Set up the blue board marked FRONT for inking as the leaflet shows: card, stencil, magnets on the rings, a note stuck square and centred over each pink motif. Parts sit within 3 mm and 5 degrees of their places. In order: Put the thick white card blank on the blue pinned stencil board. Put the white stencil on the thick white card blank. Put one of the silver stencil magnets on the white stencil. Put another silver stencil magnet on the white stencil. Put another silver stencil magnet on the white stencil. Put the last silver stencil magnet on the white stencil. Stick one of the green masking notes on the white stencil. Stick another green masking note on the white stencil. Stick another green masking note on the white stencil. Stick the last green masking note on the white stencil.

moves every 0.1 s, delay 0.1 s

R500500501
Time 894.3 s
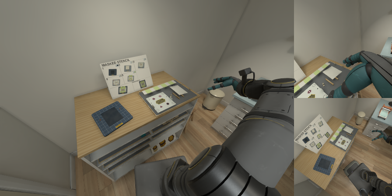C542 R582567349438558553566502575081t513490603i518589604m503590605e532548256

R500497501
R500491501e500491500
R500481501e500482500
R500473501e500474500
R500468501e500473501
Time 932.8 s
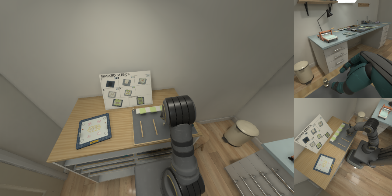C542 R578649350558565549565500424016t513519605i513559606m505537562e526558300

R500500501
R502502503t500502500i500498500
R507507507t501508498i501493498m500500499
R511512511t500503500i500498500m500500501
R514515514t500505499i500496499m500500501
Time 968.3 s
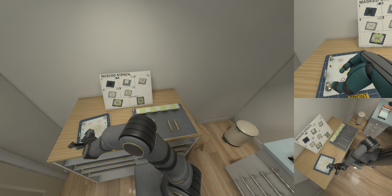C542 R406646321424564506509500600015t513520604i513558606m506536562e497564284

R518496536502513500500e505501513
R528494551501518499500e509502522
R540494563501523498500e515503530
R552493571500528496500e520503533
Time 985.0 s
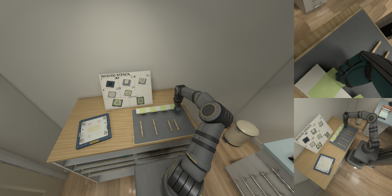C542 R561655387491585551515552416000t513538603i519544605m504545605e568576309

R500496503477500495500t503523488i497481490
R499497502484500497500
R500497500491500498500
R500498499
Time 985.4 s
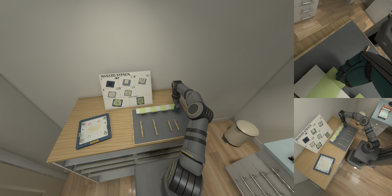C542 R561655387495596529516530406000t513538603i518545605m505545605e561587321

hold
hold
R500498501492500498500
R500497502485500497500
R499498502485500497500
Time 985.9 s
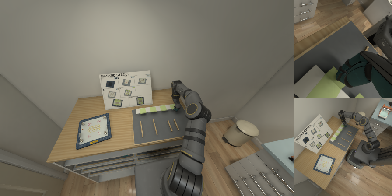C542 R561655387495596527517527405000t513538603i518545605m505545605e560589323

hold
hold
hold
hold
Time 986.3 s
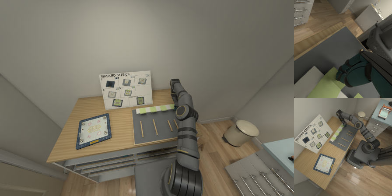C542 R561654388497599514517514402000t513538603i518545605m505545606e552599328

R501494498505500501500t503519490i498482491m499490494
R501487495510500502500t502514494i498485494m499491496
R500476491516500503500t502510496i499487495m498493497
R495471486518499503500t502508497i500490496m499494497
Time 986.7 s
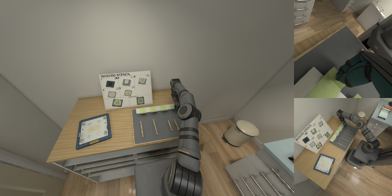C542 R561653387497598519517519403000t513538603i517545605m505545606e556593325

R476469481514499503500t501507497i499492496
R456470476508498502500t501507498i498493497m500496498
R438474473503497501500t501507497i498494497
R432478472501497500500t501506498i499494498m500497499
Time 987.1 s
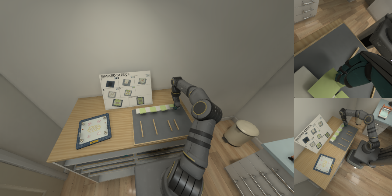C542 R554643382493593536517536408000t514535604i518544605m504544605e561575313

R430483471500497501500
R429486471500497501500t501505498i500495498m500498499
R429490470500497501500e485490495
R428492470500497501500e486495500
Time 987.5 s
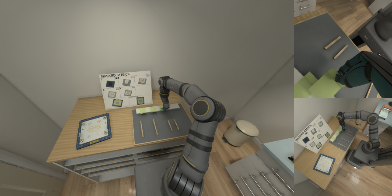C542 R528635371492593537521538410000t513535604i518544605m503544605e554565307

R429494470500497501500e489502506
R428495471e483502509
R428498471500498501500e478504511
R428500471500497501500t500505499e476508516
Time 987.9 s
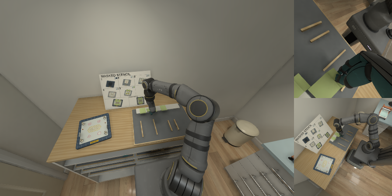C542 R507634362491592537523538411000t513535604i518544605m503544605e550565308

R429502471e473512517
R430504471501497501500e468513517
R430506471501498501500
R429507471501497501500
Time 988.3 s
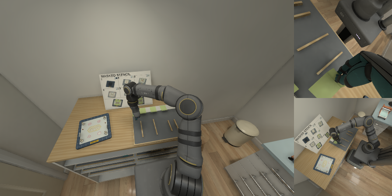C542 R479634351489592538526539412000t513535604i518544605m503544605e537569315

R430509471
R430511471501497501500
R431515471501497501500
R431517471501497501500
